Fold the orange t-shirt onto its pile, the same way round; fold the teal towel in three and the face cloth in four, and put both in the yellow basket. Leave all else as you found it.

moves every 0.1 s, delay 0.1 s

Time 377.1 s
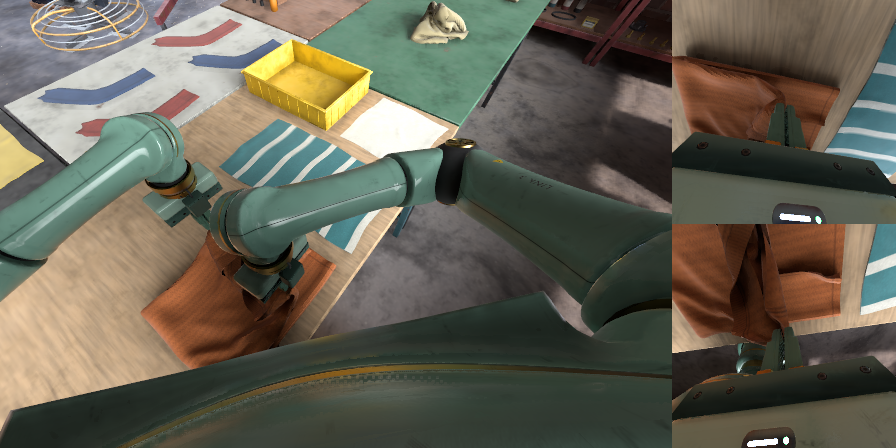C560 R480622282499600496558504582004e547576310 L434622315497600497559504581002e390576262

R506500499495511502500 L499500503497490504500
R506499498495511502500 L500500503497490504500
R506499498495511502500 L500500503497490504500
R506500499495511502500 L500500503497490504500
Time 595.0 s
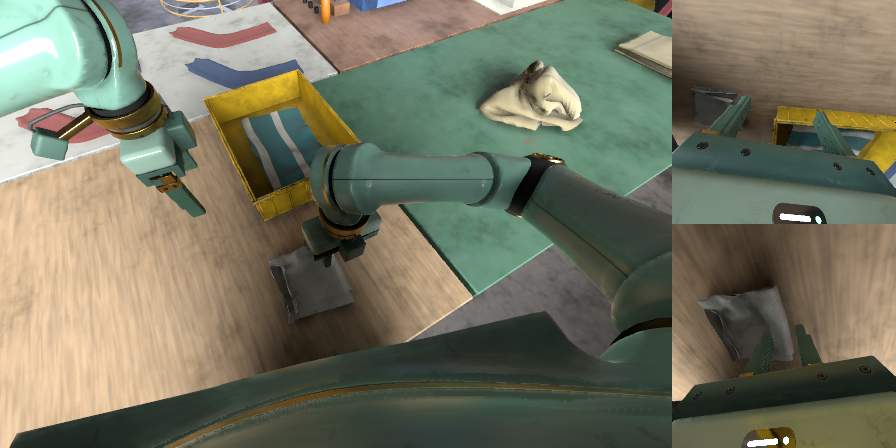C560 R503616293494600497589507544032e575580306 L442586307500600502463498593088e381541263

R498505499 L472503458498504500500e474504459
R498505499 L474504459499503500500
R498505499 L475505461499503500500
R499504499 L477505463499503500500
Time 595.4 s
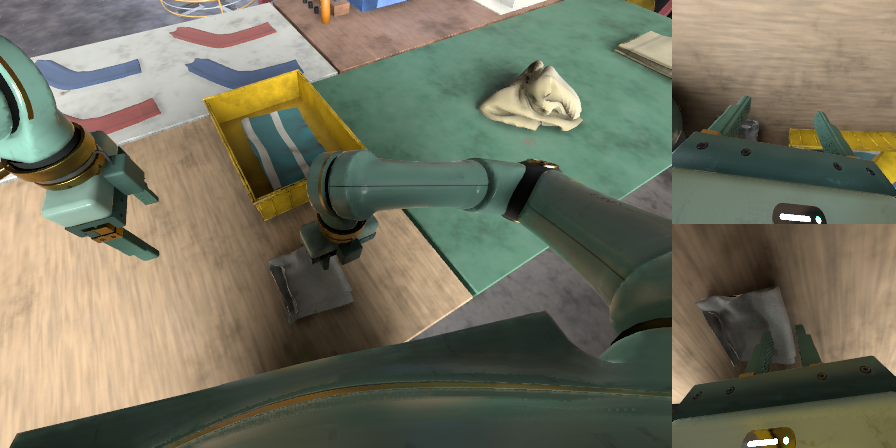C560 R502618292494600497589507544032e574582305 L431588290500600501467499594088e371542246

R499504499 L480505468499503500500
R500503499 L484504473499502500500
R500502500 L488503480499502500500
R500501500 L492502486
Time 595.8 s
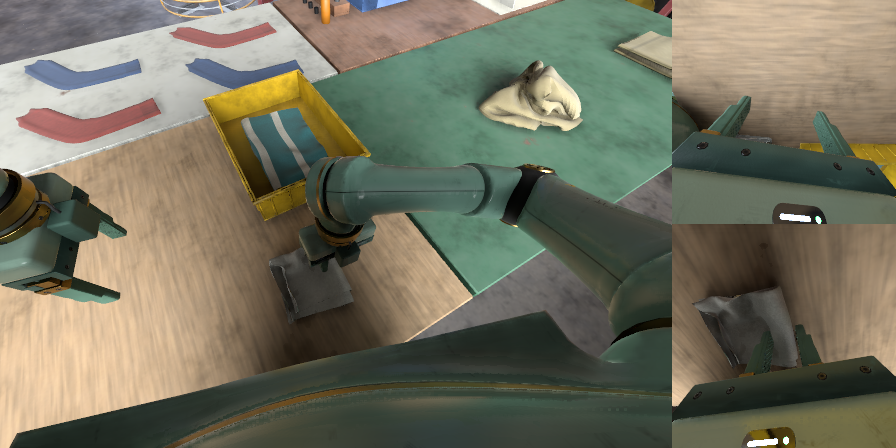C560 R502620292494600497589507544032e574583304 L423590277500600501471499596088e367542231

L496501493
hold
R500500500
hold
hold
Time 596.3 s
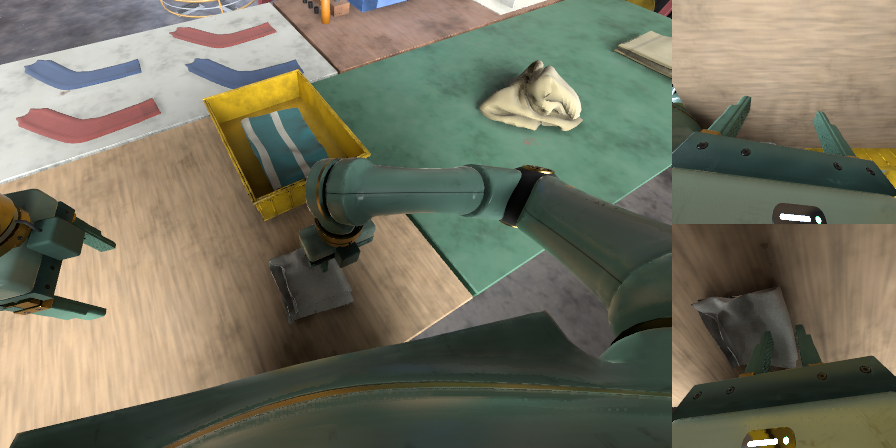C560 R502620292494600497589507544032e574583304 L421590275500600500472500596088e366542228

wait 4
R500502500
R500506501500499500500
R500510500
R500510500
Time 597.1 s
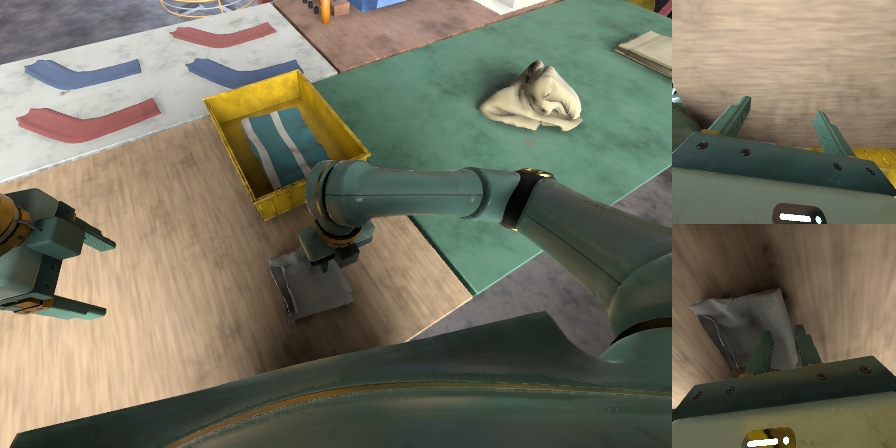C560 R501623292494600497589507545032e574585303 L421590275500600500472500596088e366542228

R500509500
R500508500
R500506499
R500504499
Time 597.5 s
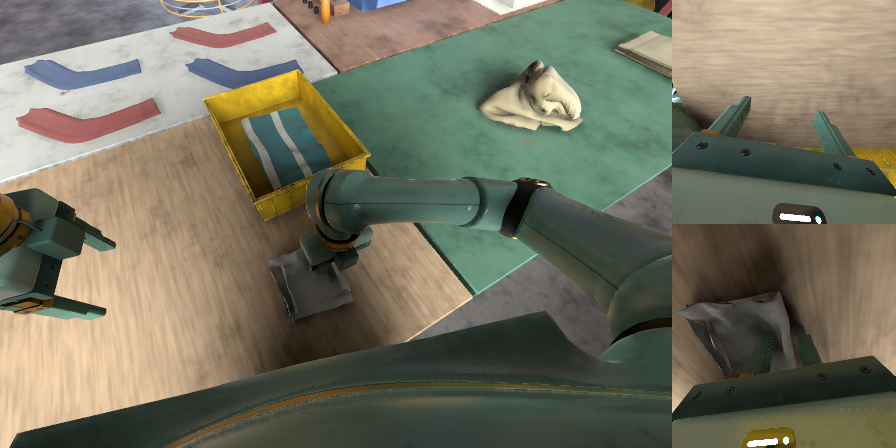C560 R501626293494600497589507545032e575587301 L421590275500600500472500596088e366542228

hold
R500504499499500500500
R501503499
R501502499
hold
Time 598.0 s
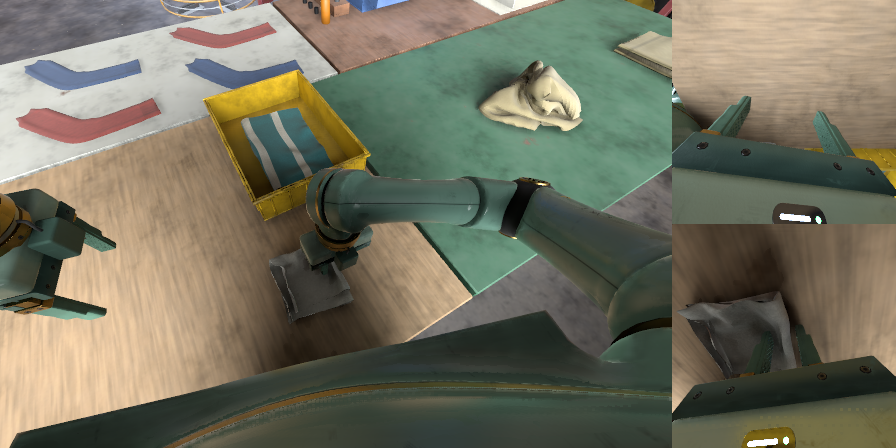C560 R501626293494600497589507545032e575586301 L421590275500600500472500596088e366542228

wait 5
R500502499500501500500
R499503498
R498502498499500501496
R498502498
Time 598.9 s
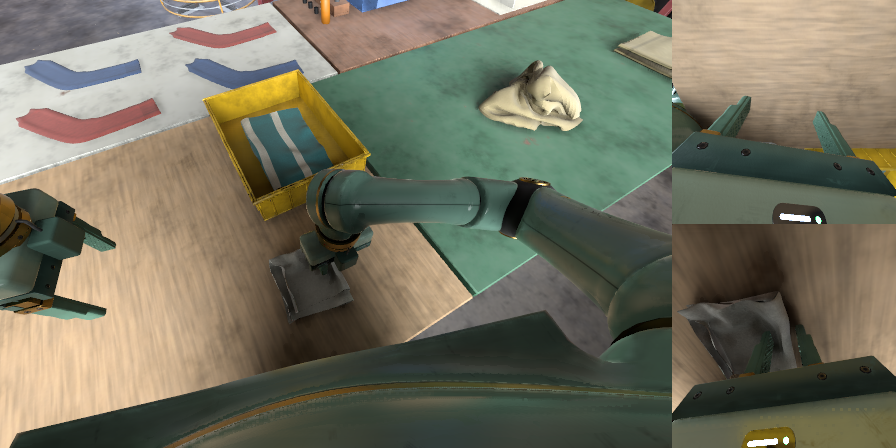C560 R501626292493600497589507545028e575587301 L421590275500600500472500596088e366542228

R498502498499500501496
R497502498499500501500
R497502498499500502494
R496502498499500502500
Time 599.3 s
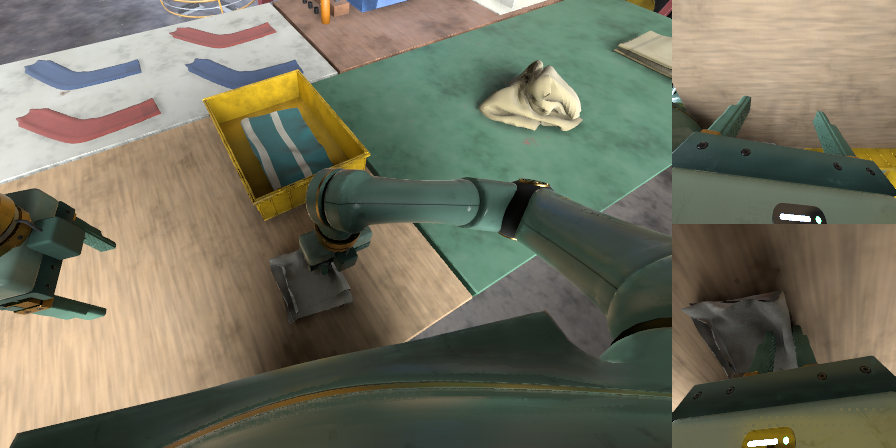C560 R500626292492600496589509545019e575587301 L421590275500600500472500596088e366542228

R497502498499500502496
R497502498499500503500
R498502498499500503495
R498502498498500502500
